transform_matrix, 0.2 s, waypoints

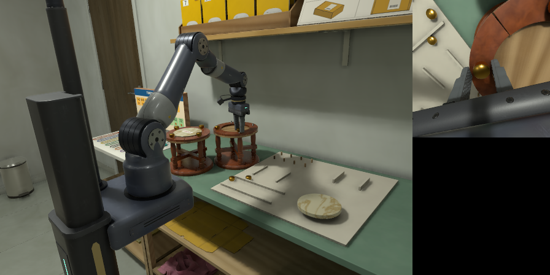R 624 97 198, 0 0 -100, 31 95 0, 35. Base. Camera -372 -746 583, 65 70 -31, 72 -69 -7
matrix: -0.951 0.309 -0.004 0.624 0.309 0.951 -0.002 0.097 0.004 -0.003 -1.000 0.198; gripper: 0.035
base: 0.000 0.000 0.000

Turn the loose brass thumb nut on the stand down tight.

matrix: -0.998 0.060 -0.004 0.624 0.060 0.998 0.001 0.097 0.004 0.001 -1.000 0.198; gripper: 0.002
